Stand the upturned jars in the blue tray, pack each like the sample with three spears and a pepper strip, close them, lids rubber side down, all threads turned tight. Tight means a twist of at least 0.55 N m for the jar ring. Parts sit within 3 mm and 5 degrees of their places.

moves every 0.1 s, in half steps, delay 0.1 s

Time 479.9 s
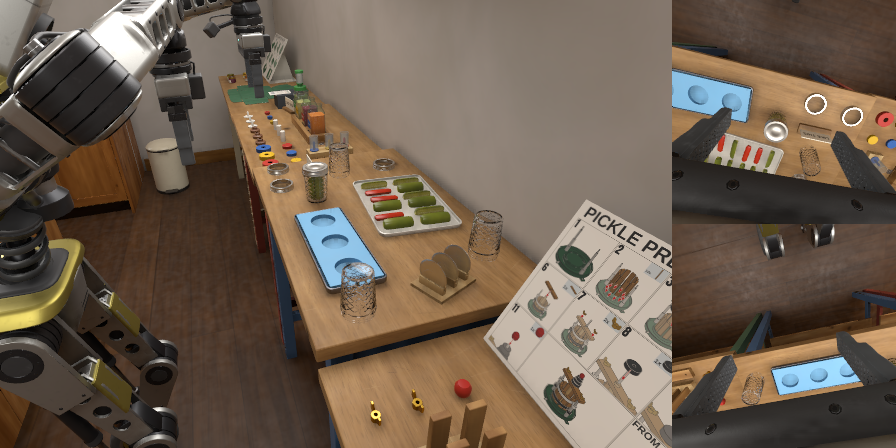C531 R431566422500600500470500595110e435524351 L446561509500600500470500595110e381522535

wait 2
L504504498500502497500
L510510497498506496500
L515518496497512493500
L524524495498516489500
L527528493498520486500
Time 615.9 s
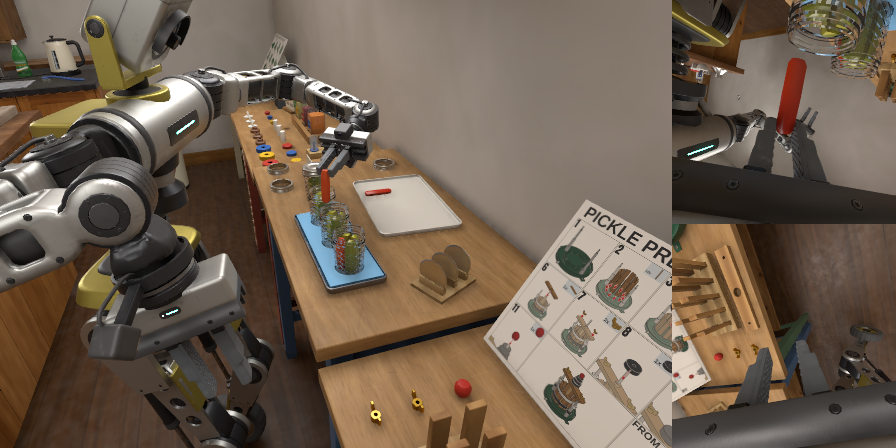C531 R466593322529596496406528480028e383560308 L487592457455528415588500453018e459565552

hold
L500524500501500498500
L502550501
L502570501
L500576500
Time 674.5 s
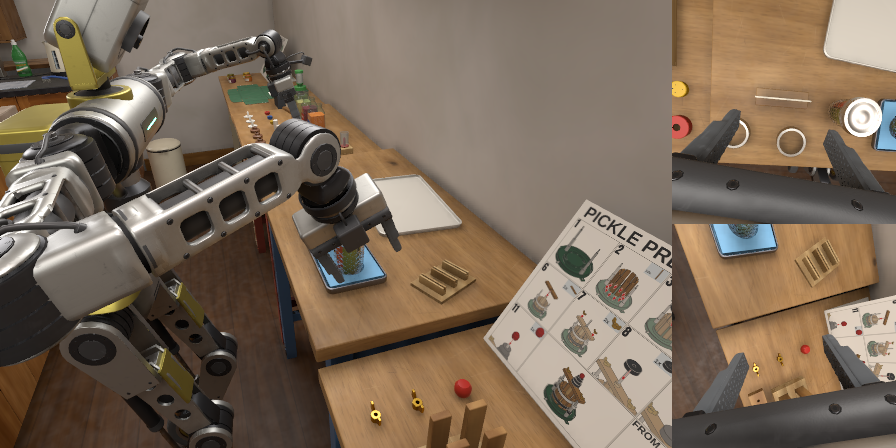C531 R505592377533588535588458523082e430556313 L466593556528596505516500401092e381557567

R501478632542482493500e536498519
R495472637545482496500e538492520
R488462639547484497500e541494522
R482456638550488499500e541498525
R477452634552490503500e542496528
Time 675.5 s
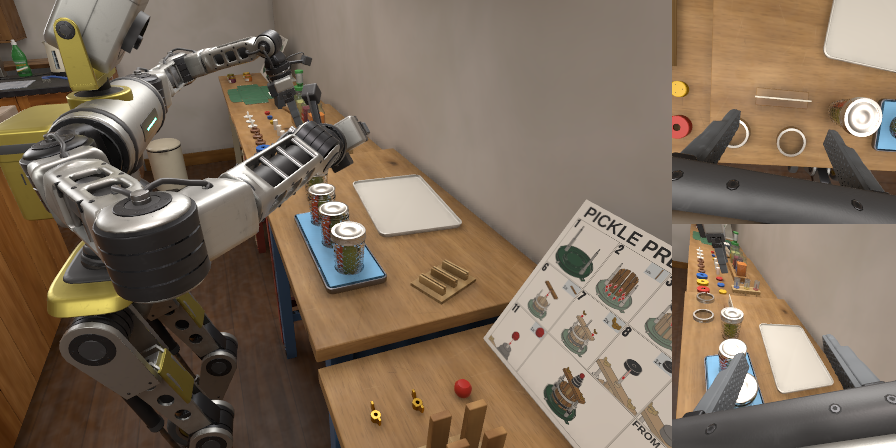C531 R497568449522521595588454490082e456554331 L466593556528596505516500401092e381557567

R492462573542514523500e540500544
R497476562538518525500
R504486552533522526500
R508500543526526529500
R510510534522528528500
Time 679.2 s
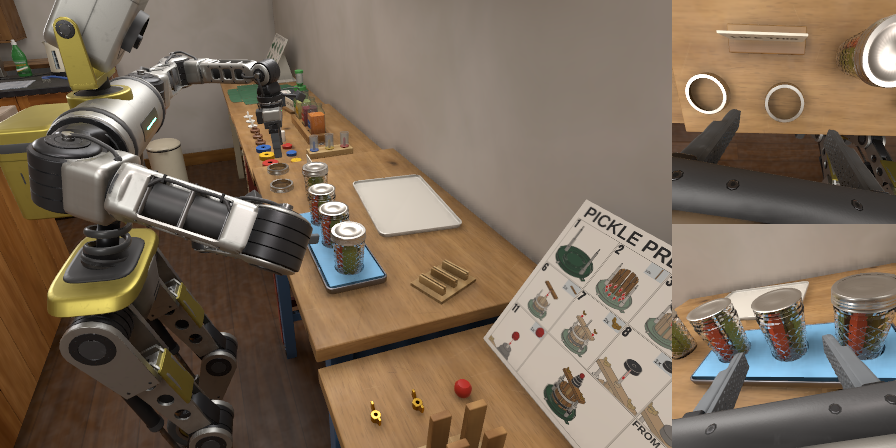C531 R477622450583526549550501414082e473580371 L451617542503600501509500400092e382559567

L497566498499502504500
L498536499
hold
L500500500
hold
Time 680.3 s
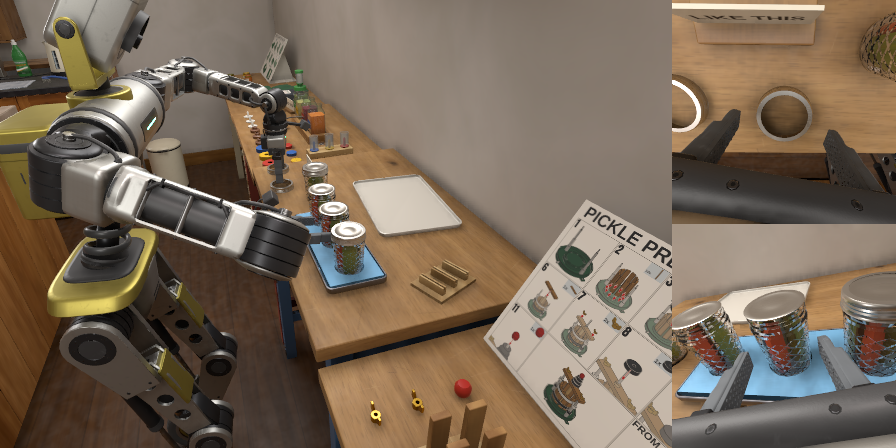C531 R486625455583526549550501413072e473582371 L451631542500600500507500400092e385561567

R528508516 L500534500500500500500
R511504508500500500500 L500518500
R503500502500500500460 L502506501500500500460
R500500500500500500460 L500500500500500500460
R500500500500500500460 L500500500500500500490
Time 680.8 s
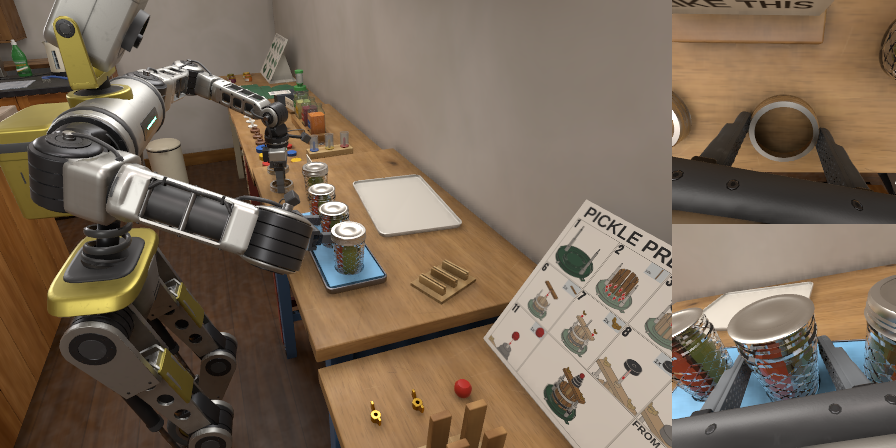C531 R494628459583526549550501414070e473581373 L451639542500600500507500400071e386563567

R500500500500500500490 L501500498500500500490
R500500500500500500490 L500494500500500500490
R500500500500500500490 L500466500
L502434497500498500500
L507410483500488500500
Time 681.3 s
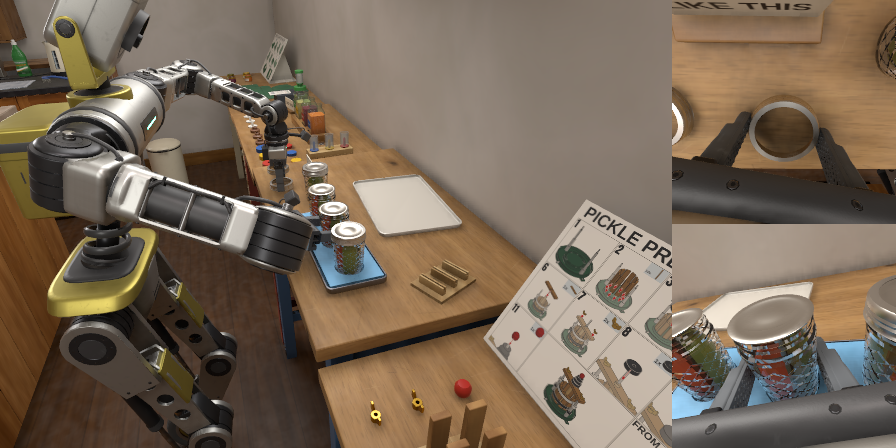C531 R494628459583526549550501413060e473581373 L451636542500600500507500400071e386562567

L516400465500476500500
L530412438499460502500
L543432413499448502500
L549452398500444500500
L551466391500444500500e617500471
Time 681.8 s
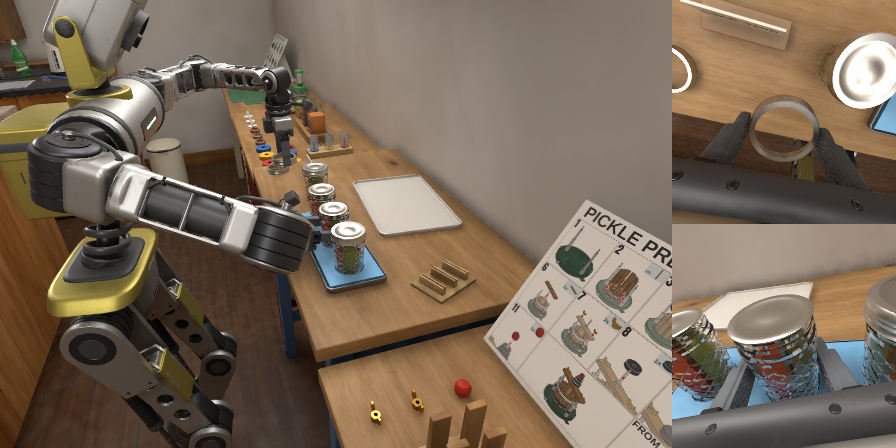C531 R494628459583526548550501413060e473581373 L457613529501600500536500407071e395561566

L552476390499444502500e616494463
L554482391499444502500
L555488389500444500500
L554494388500444500500
L554498388498442499500
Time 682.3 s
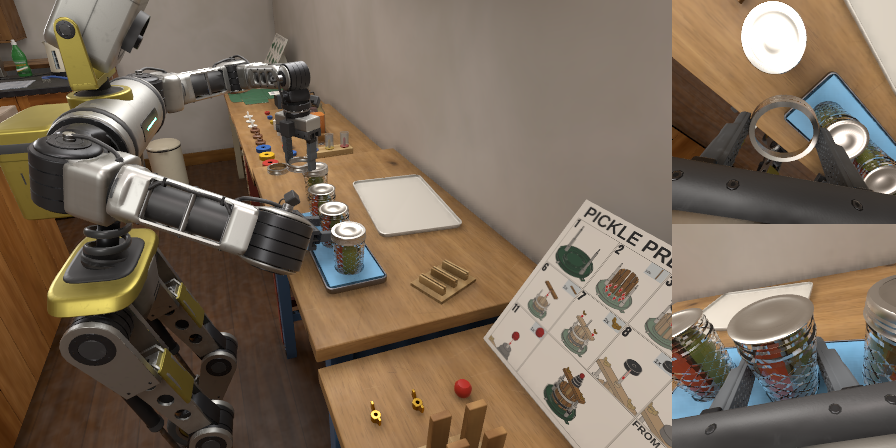C531 R494628459583526548550501413060e473581373 L472606498499600501578501438071e428561554

L554502388500444497500
L555506387498448499500
L552512390498454499500
L543520410500472500500
L531524433500488500500
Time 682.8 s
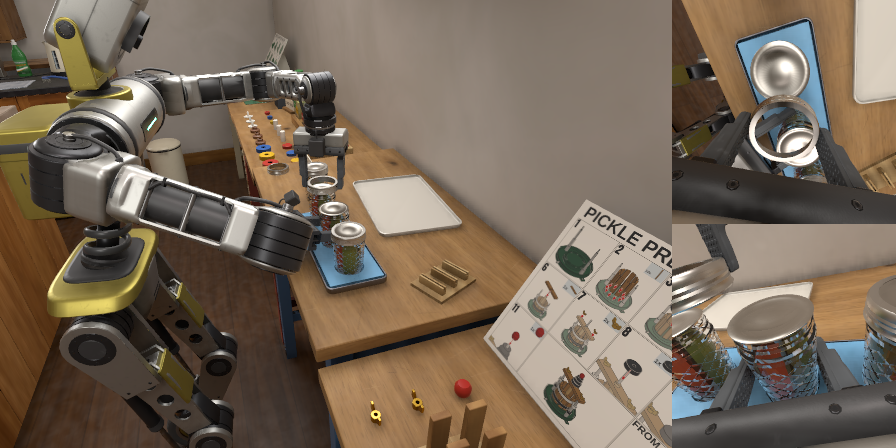C531 R494628459583526548550501413060e473581373 L487607467499600500599501484071e450561528

L519516464
L505506489
hold
hold
L502506501
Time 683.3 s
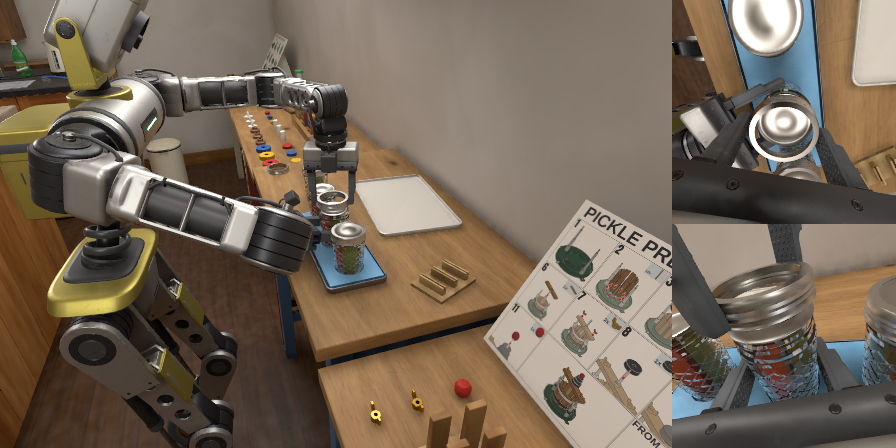C531 R494628459583526549550501413060e473581373 L491610458499600500599501489071e455562519

L502514501
L500520500
L500522500
L500520500
L500516500
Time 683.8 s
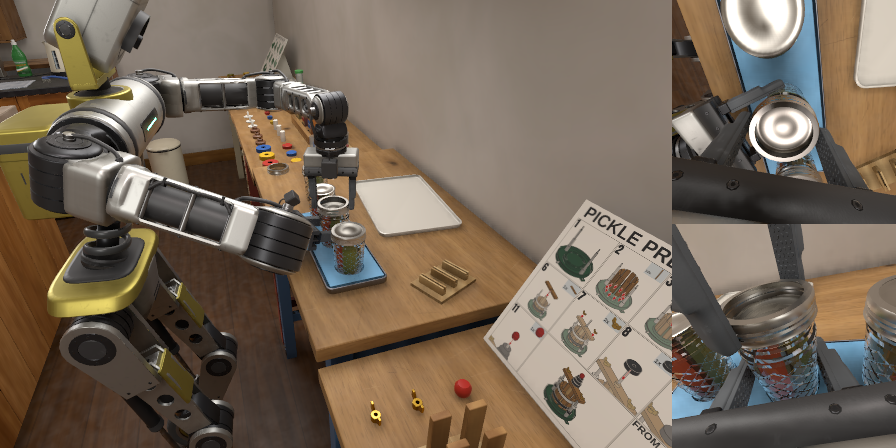C531 R494628459583526549550501413060e473581373 L491614458499600500599501489071e455564519

R500500500 L500508500
hold
hold
L500506500500524500500
L500506500500550500500
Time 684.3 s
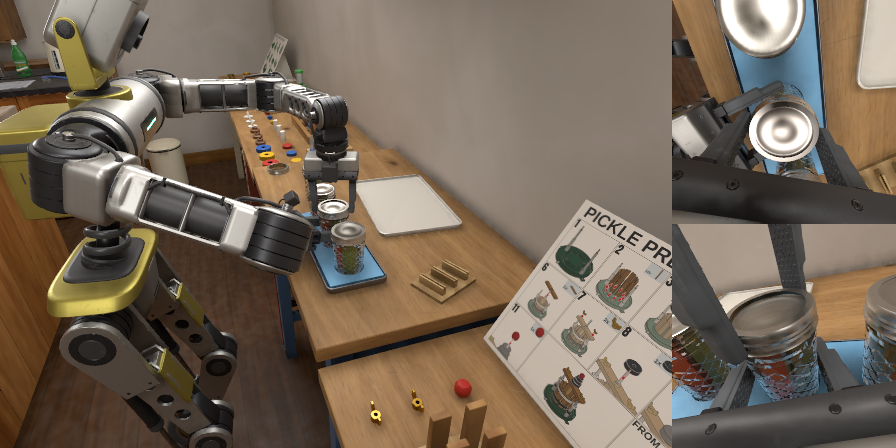C531 R494628459583526549550501413060e473581373 L491616458500600500599500489071e454565519

L500506500500574500500
L500506500500592500500
L500506500500600500500
L500506500500602500500
L500506500500602500500
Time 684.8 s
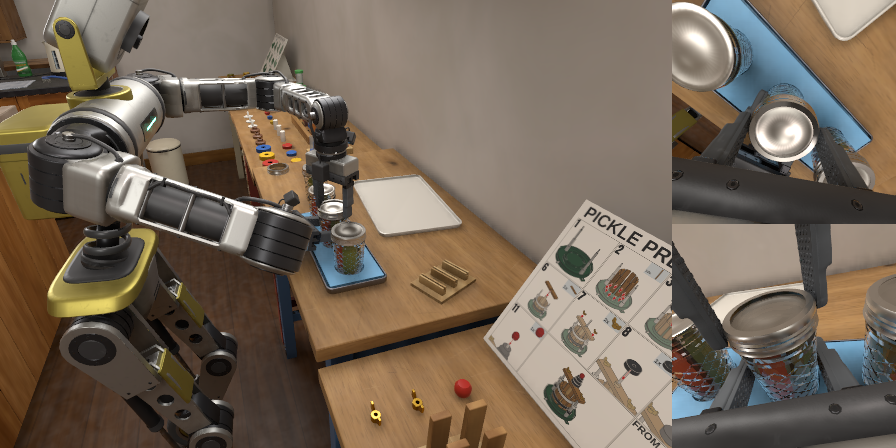C531 R494628459584526548550501413060e473581373 L491616458500600500568500427071e454564519

L500506500500602500500
L500506500500602500500
L500506500500602500500
L500506500500602500500
L500506500500602500500
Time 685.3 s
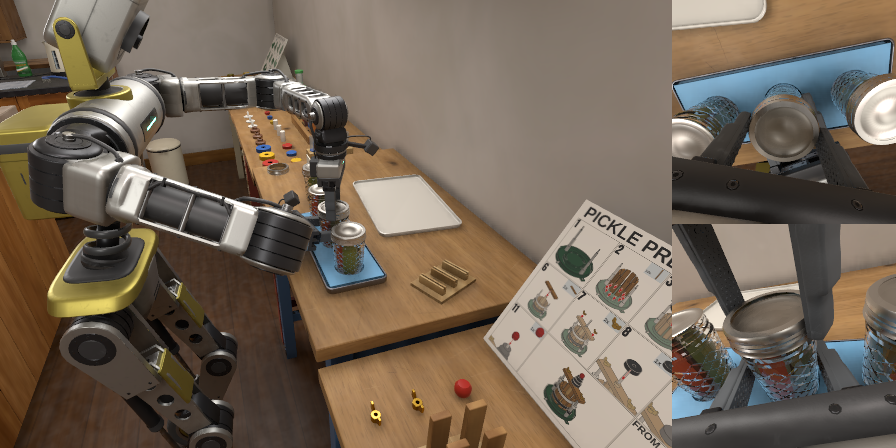C531 R494628459584526548550501413060e473581373 L491616458500600500470500405071e454563520

L500506500500602500500
L500506500501602498500
L500506500501602498500
L502506501500602500500
L502506501500602500500
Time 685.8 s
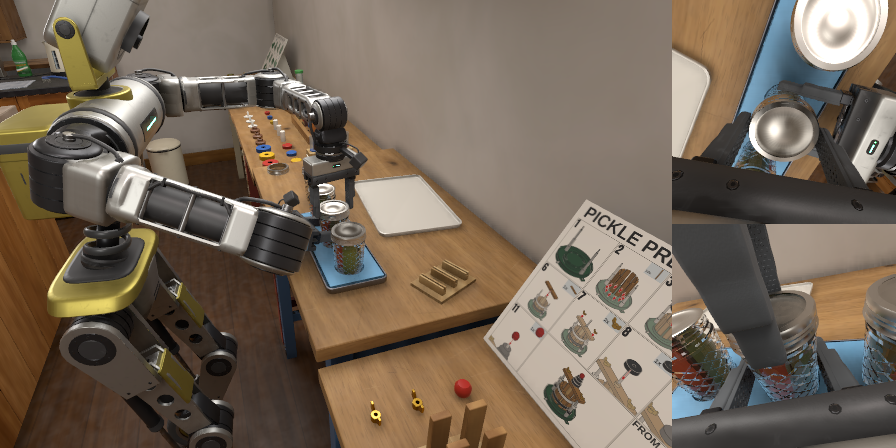C531 R494628459584526548550501413060e473582373 L491616458500600500408500461071e454563520

L502506501501602498500
L500506500501602498500
L502506501501602498500
L502506501501602498500
L502506501501602498500
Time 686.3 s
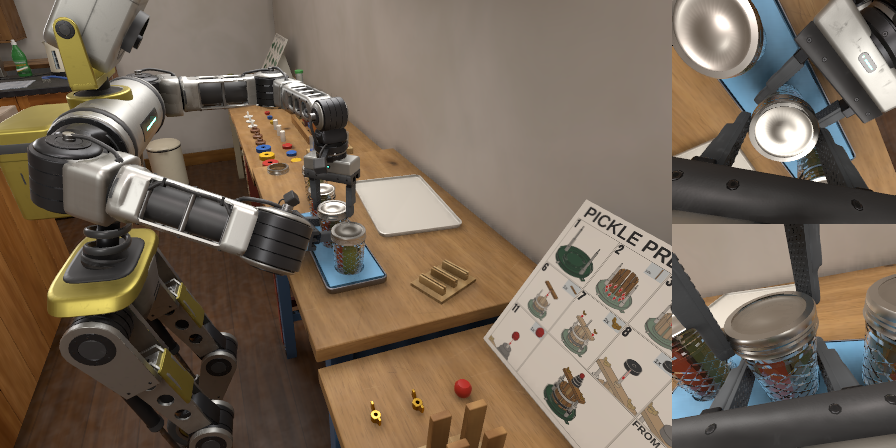C531 R494628459584526548550501413060e473581373 L491616458500600500416500554071e454562520

L502506501501602498500
L502506501501598498500
L502506501501586498500
L502506501500572500500
L502506501500558500500
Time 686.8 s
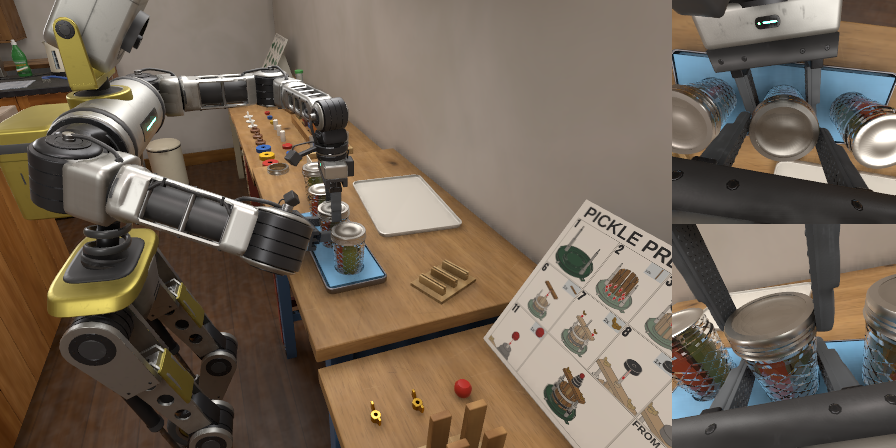C531 R494628459584526549550501413060e473581373 L491617458500600500490500600071e455562520

L500506500500546497500
L500506500500542497500
L500506500500542500500
L500506500500532500500
hold
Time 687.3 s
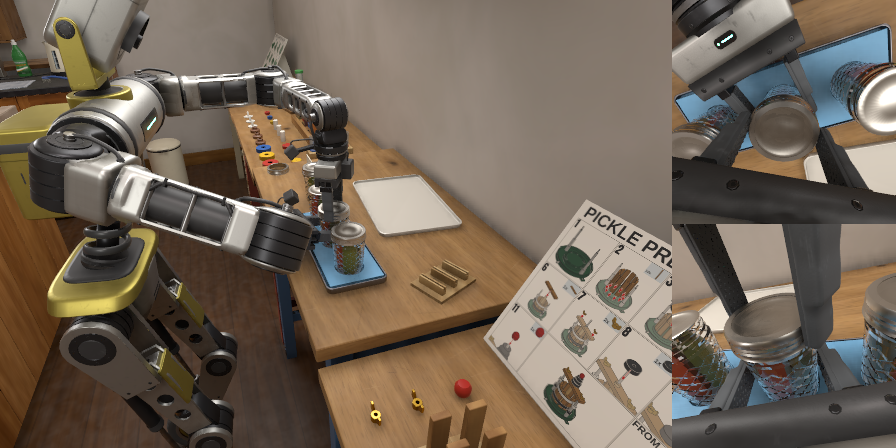C531 R494628459586526544546500411061e473582375 L491617458500600500527500596071e455561520

hold
hold
R497500500500492500521 L500506500500512500517
hold
hold
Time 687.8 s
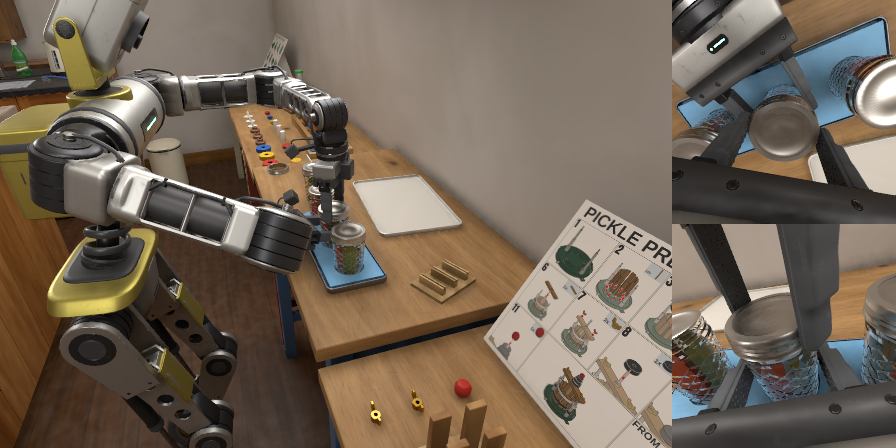C531 R494627459585526546547500412079e473582374 L491617458500600500532500595080e455561520

hold
R491498496 L499486502
R473492486 L496466505500500500500
R453486473 L490450525500484500504
R440482464 L476444557500458500500
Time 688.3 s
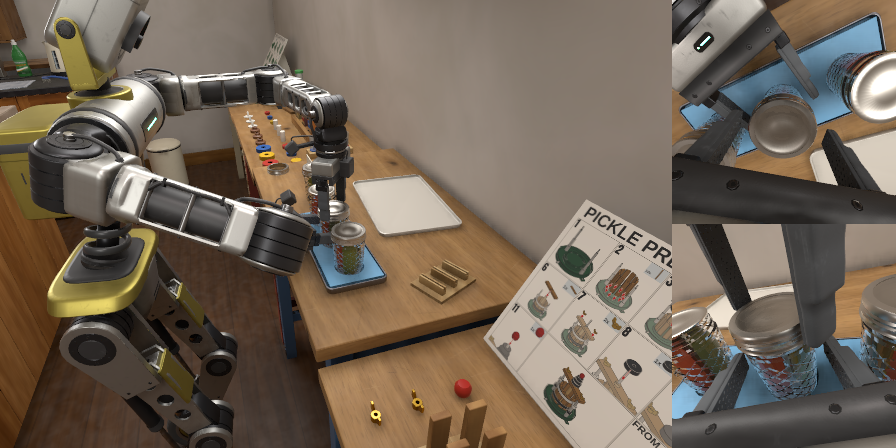C531 R491627458584526548550500413082e473581372 L491614458500600500535500594088e454560520

R436490473500498500500e495510494 L466452584500434500500
R437504494501496498500e495520516 L460466600500416500500
R445510532501492498500 L457478607500408500500
R455502576500486500500 L456486609499406502500e423488585
R469490594500486500500 L456492609500404503500
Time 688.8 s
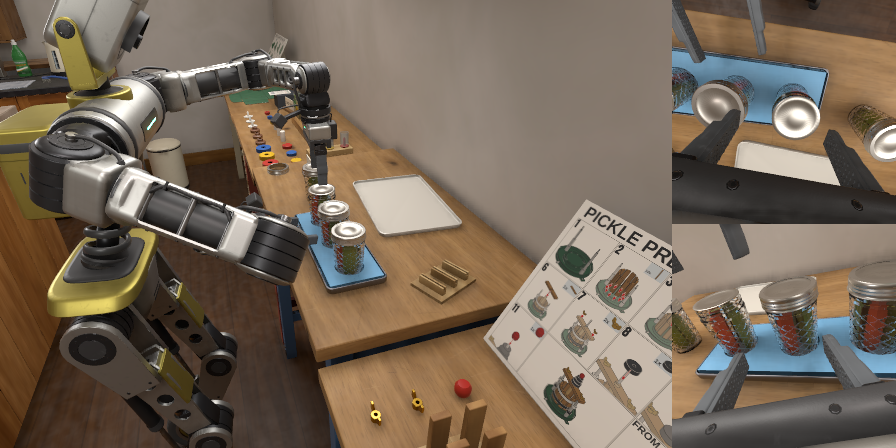C531 R474625455582526552553501415082e472586374 L482603481501600500471500596092e442555541

R486484584500490500500 L456494609502404501500
R497484555500492500500 L456498609500406500500
R501490523 L456502609500406500500
R499498504 L456506609500406503500
L456508609500406503500
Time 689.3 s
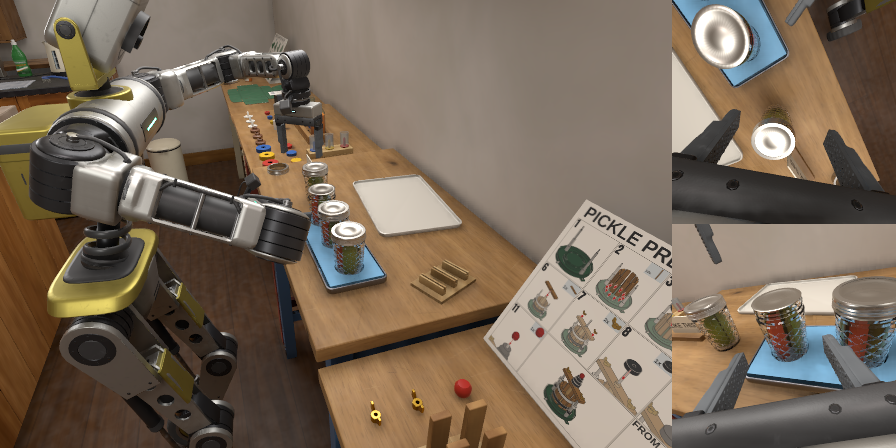C531 R470622473577526559561500420082e472587387 L469601512501600500406501535092e416555560

L457512607500406500500
L457516607500406500500
L457520607502406501500
L457524604502406501500
L457532604502406501500
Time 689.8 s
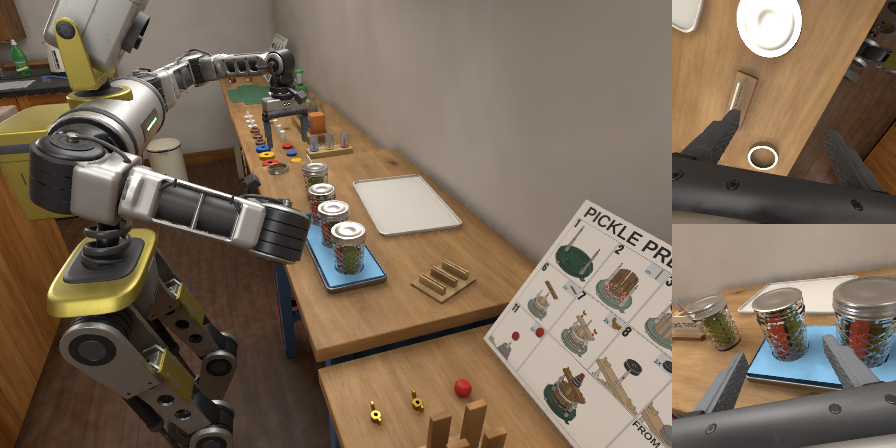C531 R470622473577526559561500420082e472587387 L457605542500600499415500447092e390557567

L458540603500406500500
L462552596500416500500
L465566586502434501500
L472572566502458501500
L484568543
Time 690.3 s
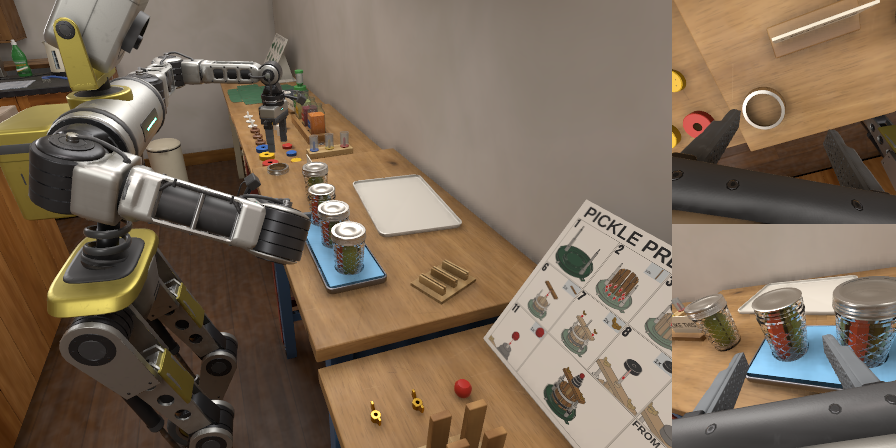C531 R470622473577526559561500420082e472587387 L446618569500600499481499402092e374558566

L492550521501498498500
L497522508
hold
hold
hold
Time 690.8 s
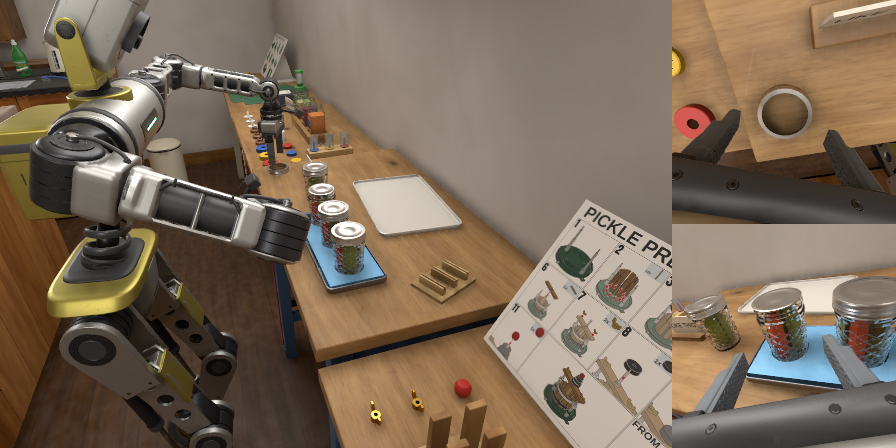C531 R470622473577526559561500420082e472587387 L444629575500600500488500401092e374558566

hold
hold
L501498498
hold
L503500500
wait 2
